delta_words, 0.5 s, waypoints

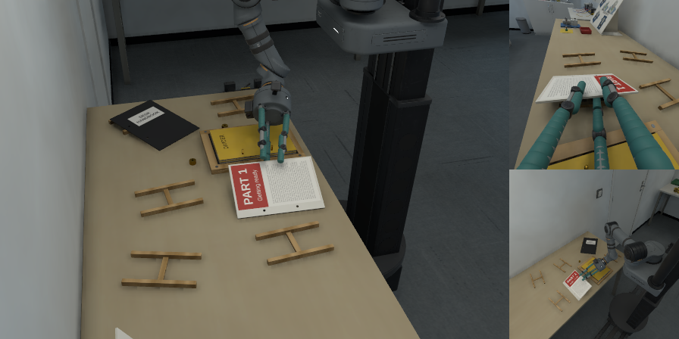R 38 741 1098, -4 36 -93, -67 -70 -24, 36. Base. Camera 814, 0 58 82, 100 0 0

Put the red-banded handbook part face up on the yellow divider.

R left 8 down 13 away 3 tipnear 1 cw 5 tipright 13 close 35
